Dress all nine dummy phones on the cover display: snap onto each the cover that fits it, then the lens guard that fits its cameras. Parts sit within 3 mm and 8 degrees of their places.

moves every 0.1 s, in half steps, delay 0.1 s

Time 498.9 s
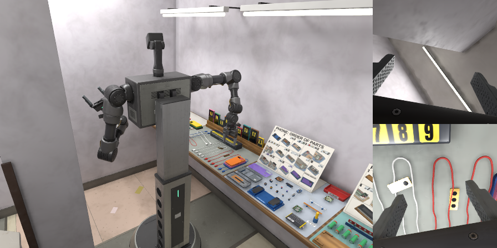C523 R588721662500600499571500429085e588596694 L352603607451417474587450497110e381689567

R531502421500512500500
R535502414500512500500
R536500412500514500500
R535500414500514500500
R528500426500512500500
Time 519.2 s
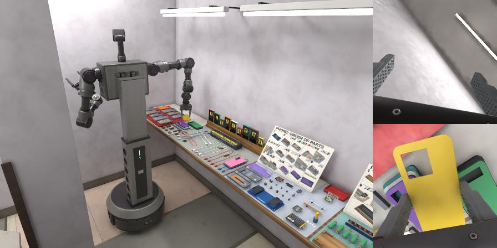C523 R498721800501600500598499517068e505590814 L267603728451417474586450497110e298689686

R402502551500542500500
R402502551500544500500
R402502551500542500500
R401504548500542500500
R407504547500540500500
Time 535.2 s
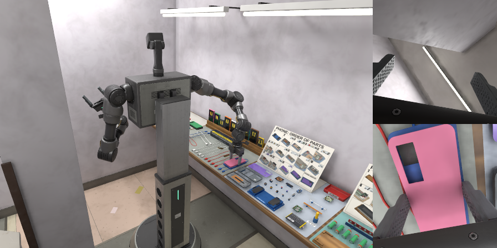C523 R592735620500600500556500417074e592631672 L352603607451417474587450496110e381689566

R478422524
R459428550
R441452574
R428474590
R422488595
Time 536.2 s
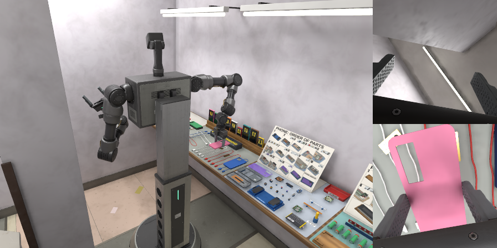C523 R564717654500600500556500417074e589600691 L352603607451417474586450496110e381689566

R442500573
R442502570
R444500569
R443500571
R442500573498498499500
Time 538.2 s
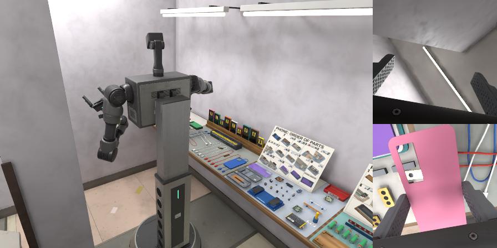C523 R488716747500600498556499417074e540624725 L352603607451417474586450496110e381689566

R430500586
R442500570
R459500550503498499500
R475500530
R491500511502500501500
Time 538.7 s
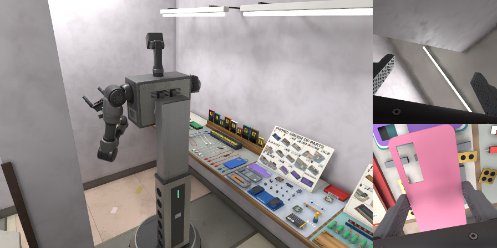C523 R471716767500600499557499418074e513625730 L351603607451417474586450496110e381689566

hold
R503502499
hold
hold
hold
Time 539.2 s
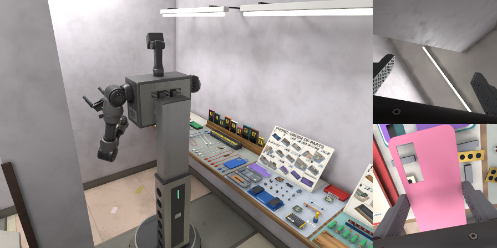C523 R470716769500600500557500418074e511625730 L352603607451417474587450496110e381689566

hold
R498500499
hold
hold
hold
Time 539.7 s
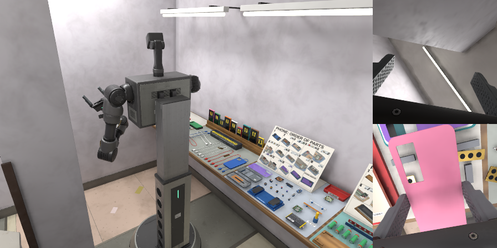C523 R470716769500600500557500418074e511625730 L352603607451417474587450497110e381689566

B502500500
R501500498 B507500500
B515500500
B523500501
B531500500
B540500495
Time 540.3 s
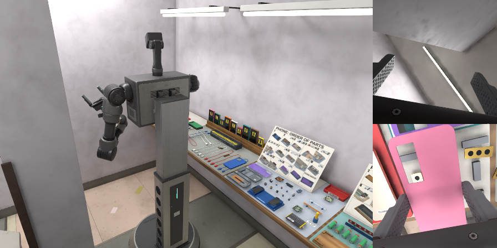C523 R465716773499600500558500418074e507625735 L349603610451417473587450497110e379689570

B545500497
B550500502
B555500503
B561500503
B565500504
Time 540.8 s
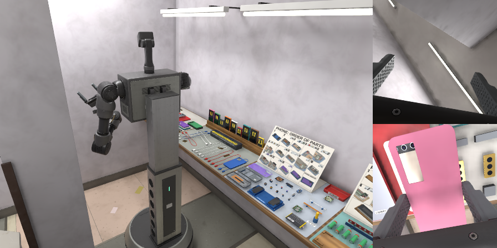C523 R451714792500600501557500418074e494625756 L333603629450417473586450496110e364689591

B567500502
B569500502
B571501502
B573501502
B572500500
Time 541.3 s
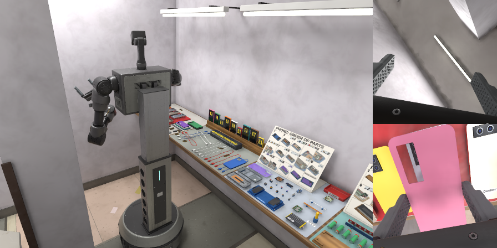C523 R431715822499600500557501418074e471625786 L315603658451417472587450497110e343689622

B571500498
B567500500
B563500501
B561500501
B556500500
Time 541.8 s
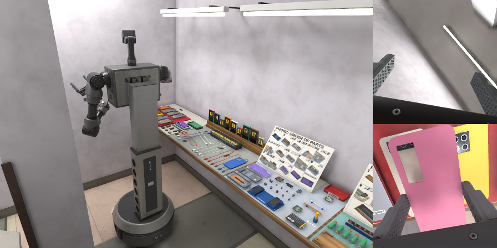C523 R409716854500600500557500418074e450625817 L293603691451417473587450497110e322689651

B550500501
B544500501
B537500500
B529500500
B522500500
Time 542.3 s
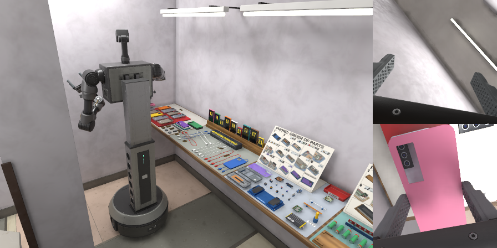C523 R393717876500600499558499418074e435625838 L276603714451417473587450498110e307689673

B515500500
hold
hold
hold
hold
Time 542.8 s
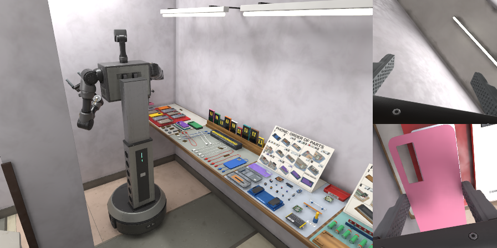C523 R389717882500600499558499418074e431625844 L272603719451417473587450498110e303689678

hold
hold
hold
hold
R501498498
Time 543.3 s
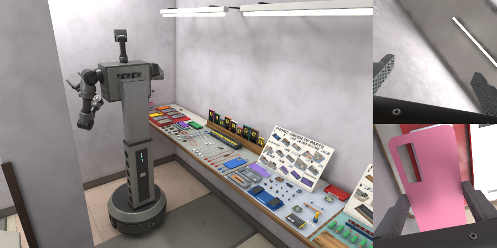C523 R389717881500600499558500418074e431625844 L273603719451417473587450498110e303689678

hold
hold
R508522498
R515544495
R515554495
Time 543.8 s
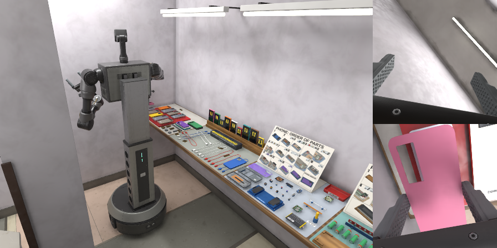C523 R390718881500600500558500418074e431626843 L273603718451417473587450497110e303689678

R511548497
R504538498
R501526498
R500520500
R501520498
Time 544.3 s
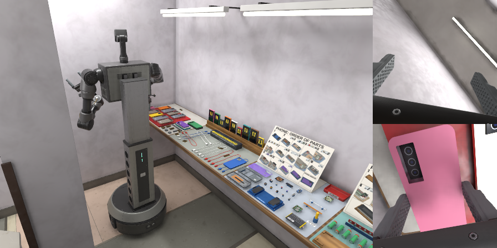C523 R392729880500600499558500418074e429632841 L273603718451417473587450497110e303689678

R498518499
R498514499
R499512497
hold
R499506497
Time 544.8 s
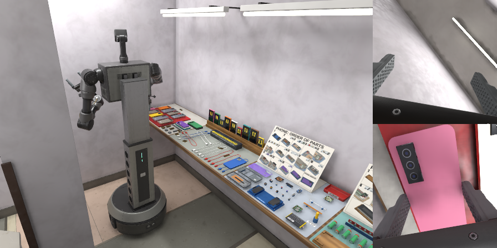C523 R392732880500600500557500418074e427633840 L273603718451417473587450497110e303689678

R499502497500500500514
R498500499500500500507
hold
hold
hold
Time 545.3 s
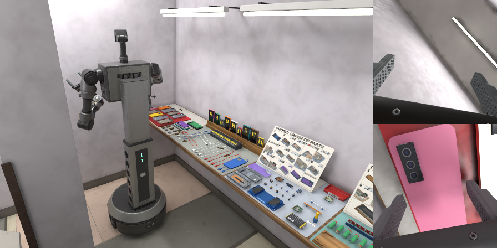C523 R392732880500600500557500418082e427633841 L273603718451417473587450497110e303689678

hold
hold
hold
hold
hold
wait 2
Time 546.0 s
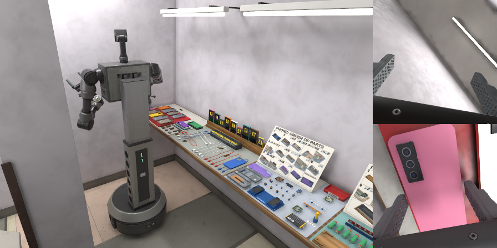C523 R392732880500600500557500418081e427633841 L273603718451417473587450497110e303689678

R503498499
hold
hold
hold
R500478500
R505456496500498500500
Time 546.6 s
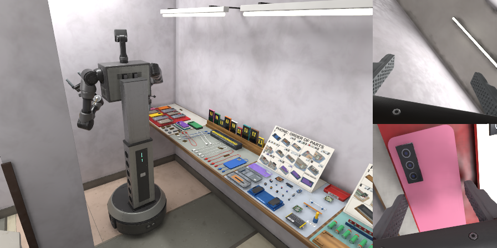C523 R392731880500600500557500418081e428633841 L273603718451417473587450497110e303689678

R527452474500486500500
R554460449500474500504
R575476429500466500500
R587490417499460502500
R589498414497458501500
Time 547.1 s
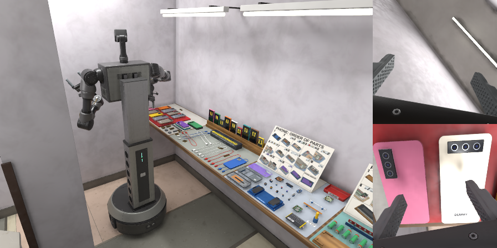C523 R404722869500600501573500431085e449627841 L273603718451417473587450497110e303689678

R589500414498458499500
R589502414498458499500
R589502414497456501500e593468462
R590500416497458501500
R590500416500458500500
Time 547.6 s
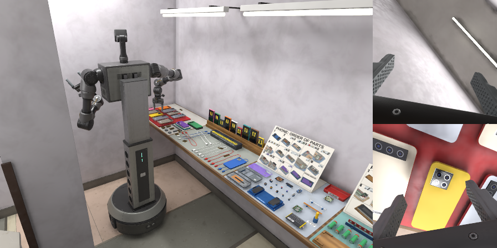C523 R429722846500600500594500465085e477622832 L273603718451417473587450498110e303689678

R587502417500458500500
R586500414497458501500
R588500415497460501500
R590500416500460500500
R587500417500458500500
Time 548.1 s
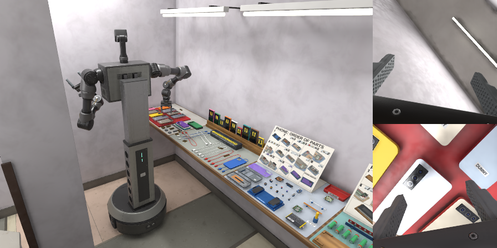C523 R453722824501600500600499502085e497612819 L273603718451417473587450497110e303689678

R587500417500458500500
R590500416499458502500
R590500416499458502500
R581498423500462500500
R574498430500466500500
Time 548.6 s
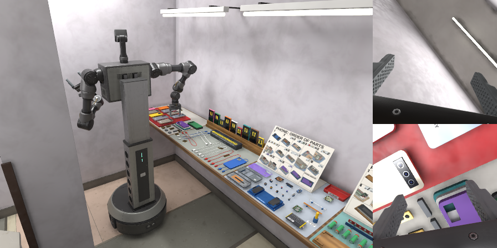C523 R477722802501600500592500540085e509598807 L273603718451417473587450497110e303689678

R556498450502474501500
R538498467502482501500
R517500482500490500500
R506500494
hold
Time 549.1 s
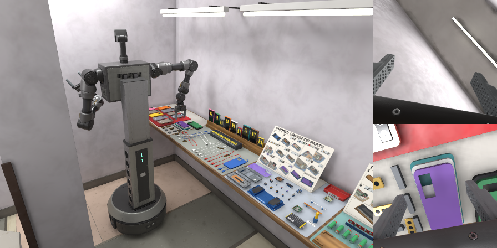C523 R488722792500600500583499556085e511593804 L273603718451417473587450497110e303689678

hold
R511506486
R523512469
R529522459
R528532456
R520540470500502500500
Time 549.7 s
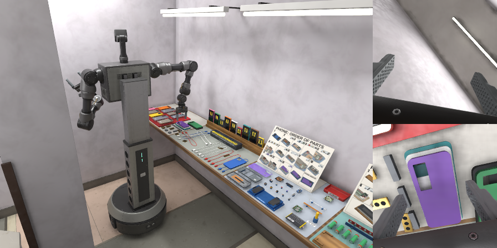C523 R492724786501600500583499556085e510595804 L273603718451417473587450497110e303689678

R508540486
R502534497
R500526500
R498514499
hold
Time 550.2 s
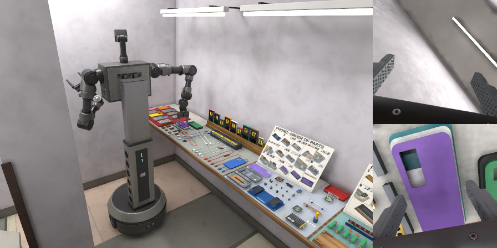C523 R495734783500600500584500555085e508606806 L273603718451417473587450497110e303689678

hold
R500500500
hold
R500498500
R500496500500500500460
R500496500500500500460
R500498500500500500460
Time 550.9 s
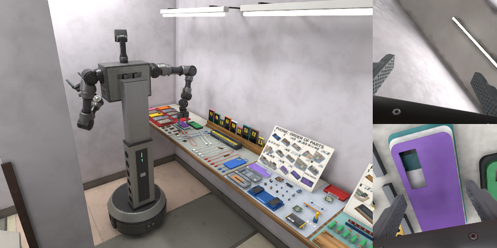C523 R495734782501600500584499555085e508606806 L273603718451417473587450497110e303689678

R500500500500500500460
R500500500500500500460
R500500500500500500490
R500496500500500500490
R500478500500500500490
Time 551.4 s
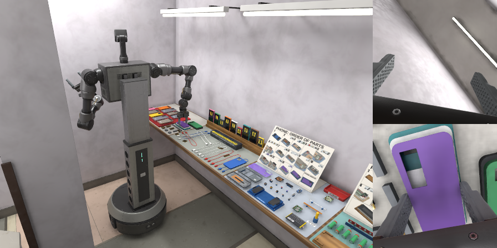C523 R495734782501600500584500555068e508606806 L273603718451417473587450497110e303689678

R499458506500502500500
R489450531500518500500
R479454558500538500500e515442479
R473468577499548502500e511458481
R467484585499552502500
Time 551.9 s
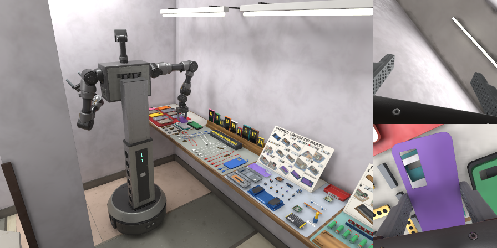C523 R492723791501600500592499539068e511594804 L273603718451417473587450497110e303689678

R470492589498554499500
R468496593501556498500
R466498596500558500500
R464500599500558500500
R461500600500560500500
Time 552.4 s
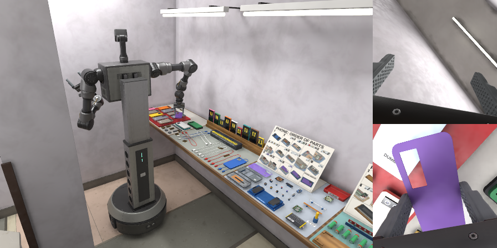C523 R482721815500600500599500488068e510595805 L273603718451417473587450497110e303689678

R462500603501562498500
R461502607501564498500
R461504605500562500500
R466508596500558500500
R470510585500552500500
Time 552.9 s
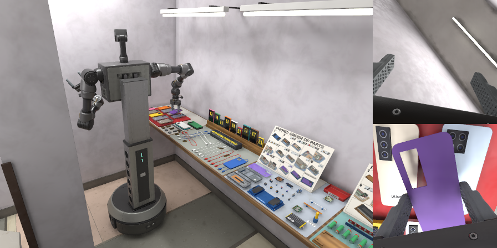C523 R472722843499600500577500436068e503605814 L273603718451417473587450497110e303689678

R477516566500540500500
R484518542501528498500
R492512521501514498500
hold
hold
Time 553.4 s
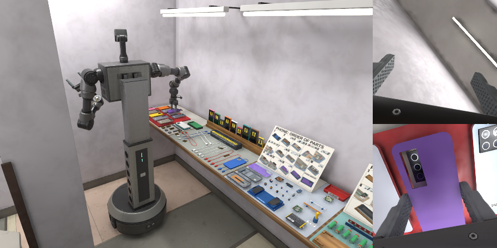C523 R467726856500600499556499417068e495613821 L273603718451417473587450497110e303689678

hold
R498510496
R495520497500502500500
R497522498
R500520500500500500500
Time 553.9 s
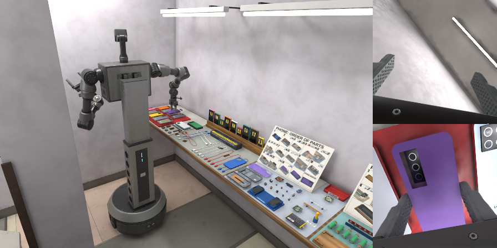C523 R466728855500600499556500417068e494614821 L273603718451417473587450497110e303689678

R500518500
R498518499
R498518499
R500516500
hold
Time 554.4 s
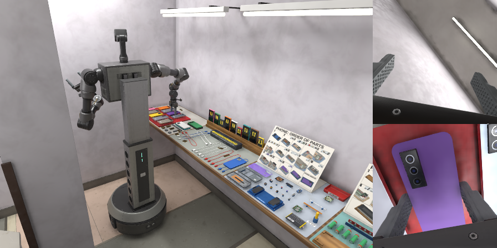C523 R466732856500600499556499417068e492617822 L273603718451417473587450497110e303689678

hold
R498508499
R498502499500500500514
R498502499500500500507
hold
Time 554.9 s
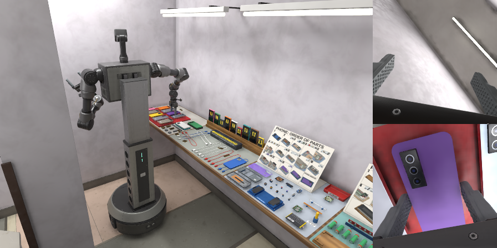C523 R466733855500600499556499417078e492617822 L273603718451417473587450497110e303689678

hold
hold
hold
hold
hold
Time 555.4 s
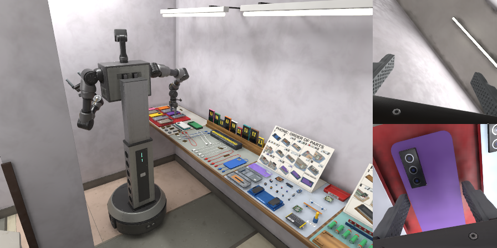C523 R466733855500600499556499417075e492618822 L273603718451417473587450497110e303689678

hold
hold
R501474498
R506450494500496500500
R527448470500476500500
R549458441500454500516
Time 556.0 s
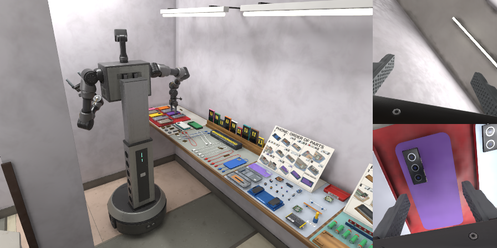C523 R467728855500600499557499418075e494614821 L273603718451417473587450497110e303689678

R568474422499440502500
R575488414499434502500
R576498413500432500500
R576502413500430500500
R576502413500430500500e527458463
